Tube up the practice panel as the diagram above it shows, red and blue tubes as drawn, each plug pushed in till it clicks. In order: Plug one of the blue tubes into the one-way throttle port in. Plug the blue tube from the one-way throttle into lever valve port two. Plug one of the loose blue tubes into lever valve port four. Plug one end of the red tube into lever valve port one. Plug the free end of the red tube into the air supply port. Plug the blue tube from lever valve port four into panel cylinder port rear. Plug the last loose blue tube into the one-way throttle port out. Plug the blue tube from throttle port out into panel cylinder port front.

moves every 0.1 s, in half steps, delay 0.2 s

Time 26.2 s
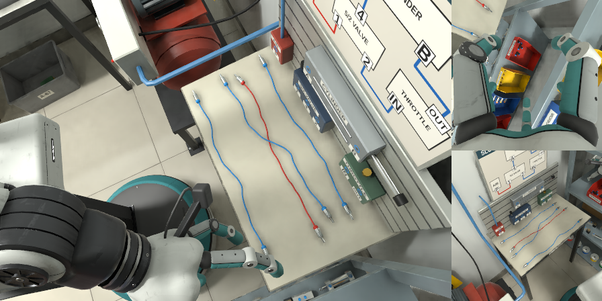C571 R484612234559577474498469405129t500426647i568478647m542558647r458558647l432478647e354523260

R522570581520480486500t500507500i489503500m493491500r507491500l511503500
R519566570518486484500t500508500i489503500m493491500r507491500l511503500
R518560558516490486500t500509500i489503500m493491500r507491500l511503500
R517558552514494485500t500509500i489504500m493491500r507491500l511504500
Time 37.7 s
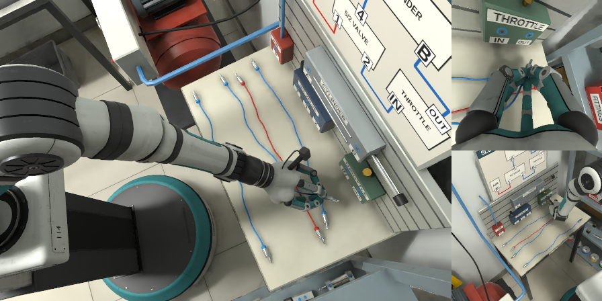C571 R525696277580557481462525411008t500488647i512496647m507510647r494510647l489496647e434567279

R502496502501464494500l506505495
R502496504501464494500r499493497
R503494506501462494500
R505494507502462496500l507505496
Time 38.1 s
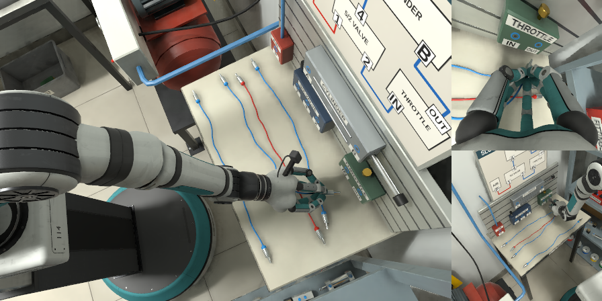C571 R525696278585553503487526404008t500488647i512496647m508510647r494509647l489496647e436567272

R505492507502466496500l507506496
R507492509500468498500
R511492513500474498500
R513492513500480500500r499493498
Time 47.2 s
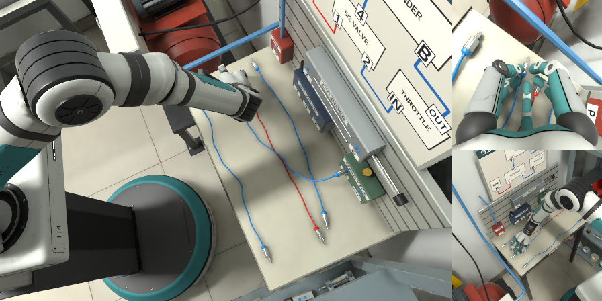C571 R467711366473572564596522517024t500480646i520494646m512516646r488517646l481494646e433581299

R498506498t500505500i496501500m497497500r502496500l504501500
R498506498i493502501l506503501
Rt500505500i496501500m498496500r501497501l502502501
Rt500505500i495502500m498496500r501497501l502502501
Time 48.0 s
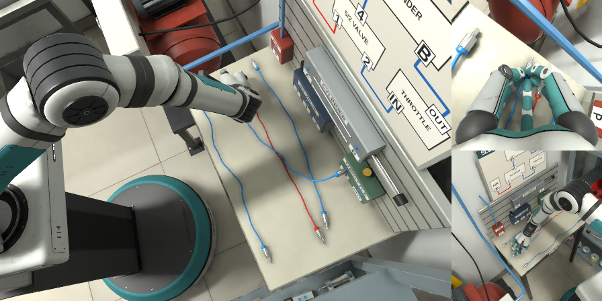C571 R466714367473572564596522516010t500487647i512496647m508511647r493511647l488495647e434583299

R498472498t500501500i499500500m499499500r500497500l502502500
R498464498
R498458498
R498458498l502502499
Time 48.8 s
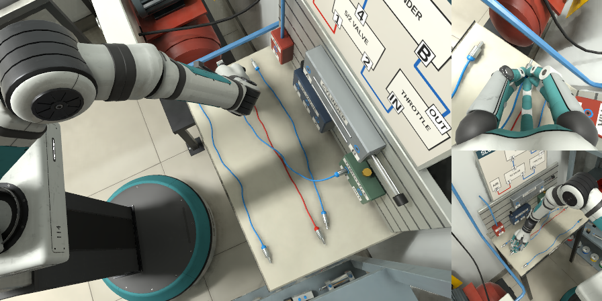C571 R466702367473572564596522516009t500488647i512496647m507510647r493511648l488496648e431574298

Rr501495498l503503497
hold
Rl504503497
hold
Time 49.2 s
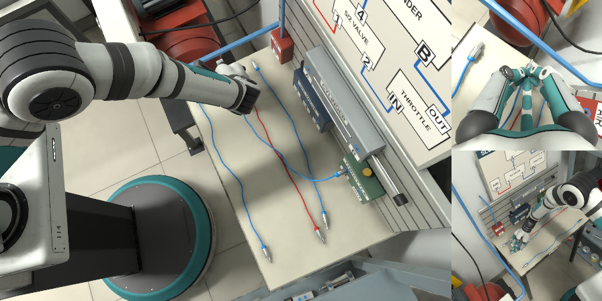C571 R466702367473572564596522516009t500488647i512496647m507510647r493510647l488495647e430574298

R500496496r501495497l504504497
R503496488500508500500
R510494479502516500500l505505497
R517492468502524500500
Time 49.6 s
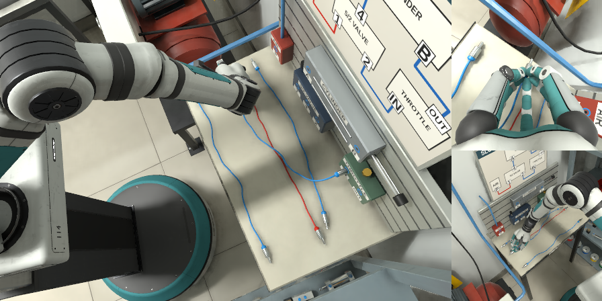C571 R467701366473572564596522516008t500488647i512496647m507510647r493509647l488495647e431574298

R522488458502530500500
R527490450504536500500t500501499l505505497
R532488445506538499500
R534490443506538499500l505506497
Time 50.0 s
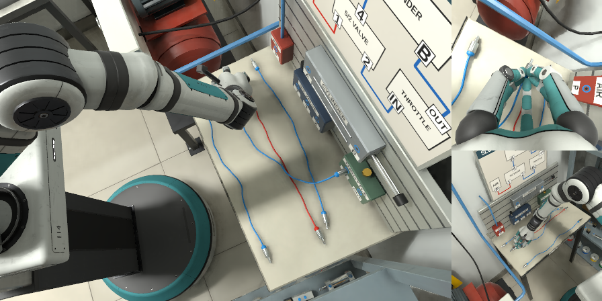C571 R471700359486571569598522497008t500488647i512496647m507510647r493510647l489495647e431570293

R536488441508538501500
R536490443510538501500r501494498l506506497
R536490445510538497500
R536490447508538497500
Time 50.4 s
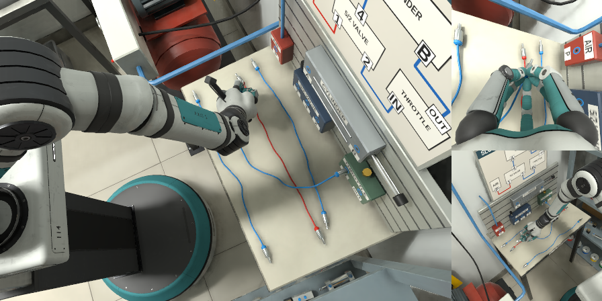C571 R480698348506567574593523471008t500488647i512496647m507510647r493510647l489496647e431566286

R535490449508538497500r501493497
R533492453509540495500
R531492457509538495500l506506496
R532492461509538495500
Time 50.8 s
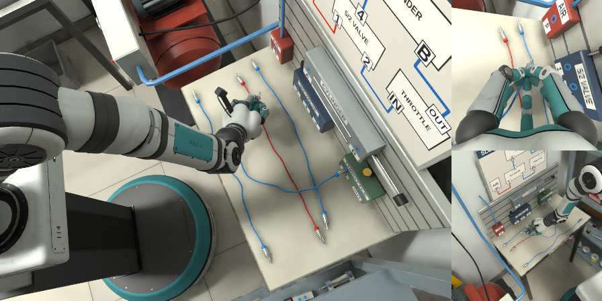C571 R489696337528562573582524448008t500488647i512496647m508510647r494510647l489496647e432564280

R532492463507540495500r501493496
R532494467504540496500
R531494469504538496500l506506495
R533496471505538494500
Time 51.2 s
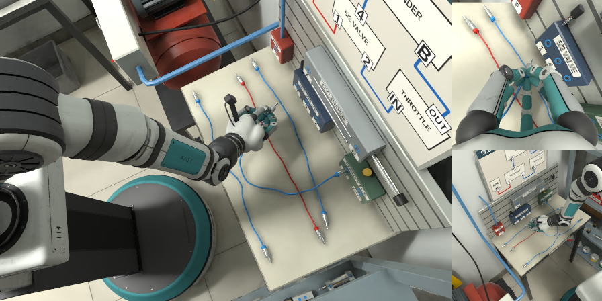C571 R496695329550557565564525428008t500488647i512496647m508510647r494510647l489496647e432563279

R535494471503540494500
R537494476502538498500r500493497
R538494480500532498500
R540496484500526498500r500492497
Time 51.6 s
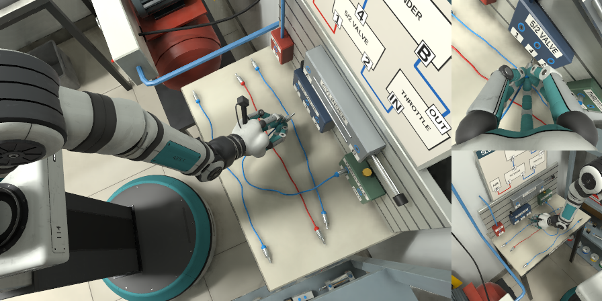C571 R505694322568554549542526413008t500488647i512496647m508510647r494509646l490496646e431564281

R537496488500518500500
R527496491500510500500
R515496493
R506496497500502500500l506507496
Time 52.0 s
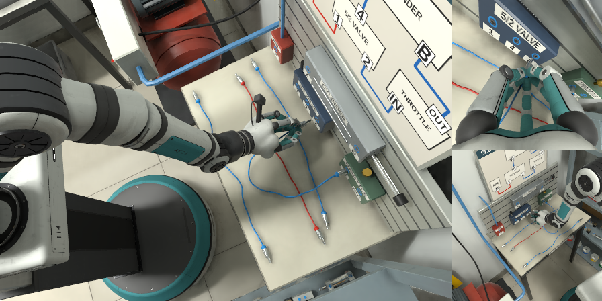C571 R513694319576554538528526408008t500488647i512496647m508510647r494509647l489496647e431565284

hold
hold
hold
hold
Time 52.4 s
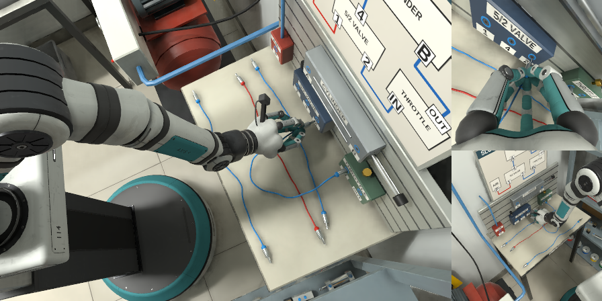C571 R515693319576554537526526407008t500488647i512496647m508510647r494509647l489496647e431565284

hold
R500500502
R502500502
R504498502
R504498500
R506498501r500492496
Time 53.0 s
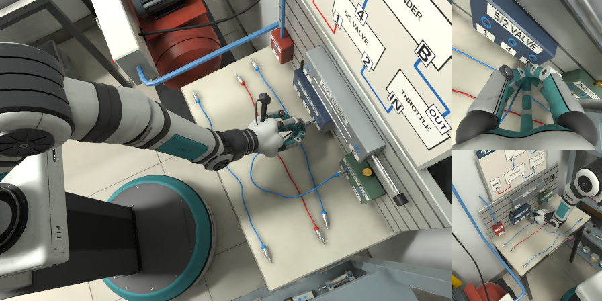C571 R515694320576554537526526407008t500488647i512496647m508510647r494509647l489496647e432565284

R506496501
R506496501
R506498501
R508498501
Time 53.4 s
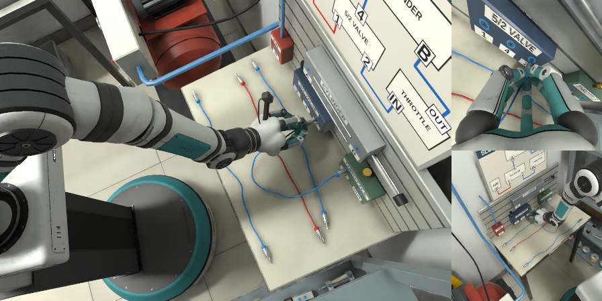C571 R517694320576554537526526407008t500488647i512496647m508510647r494509647l489496647e432566284

R506498501
Rr500491497
hold
hold
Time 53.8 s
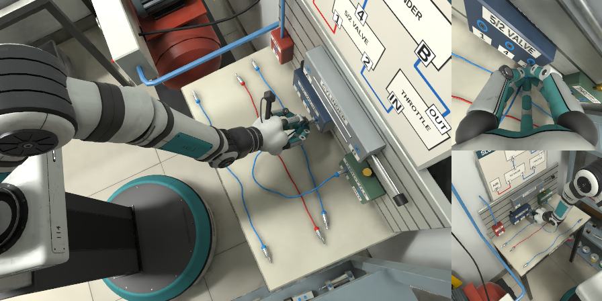C571 R518694321576554537526526407008t500488647i512496647m508510647r493509646l489497647e432566284

R508500501503500494500l507507495
R516502504503500490500
R519502506503500490500
R519498508r500492496
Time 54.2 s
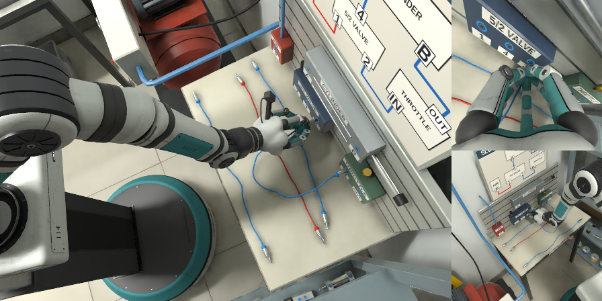C571 R519694321577552537527526407008t500488647i512496647m508510647r493509647l489496647e432567284

R523494508
R527494511
R527494511
R523496508
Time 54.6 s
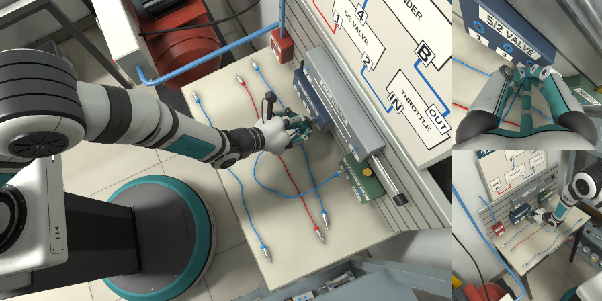C571 R520695322578550537527526407008t500488647i512496647m507510647r493509646l489496646e434570285

Rl508508496
R521494506
R514494503
R504496500r501491497
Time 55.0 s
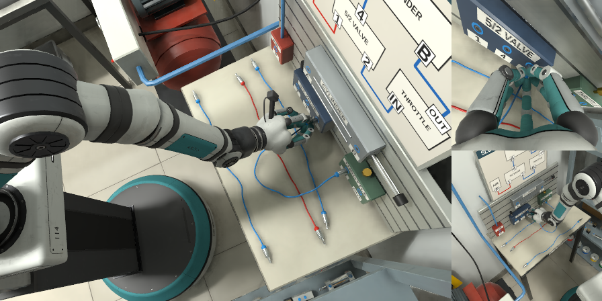C571 R521695322578551537527526407008t500488647i512496647m507510647r493509646l489496646e434570285

R496496496l509507495
R492496495r501491497
R492498495
hold
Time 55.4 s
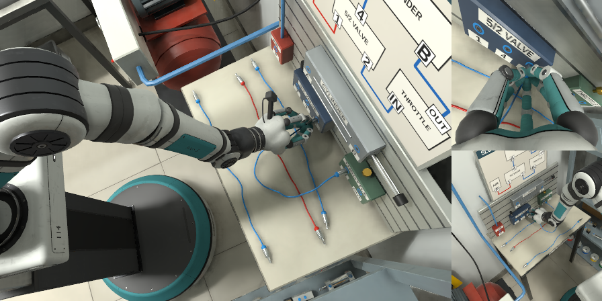C571 R520694322578550537528526407008t500488647i512496647m507510647r493509647l489497647e434569285

hold
hold
R498498498t500498499i502499499m501502499r498495496l504506495
R500498498t500494499i506498499m503505499r495498496l499505495
Rt500491500i509497500m505507500r492503497l494503496
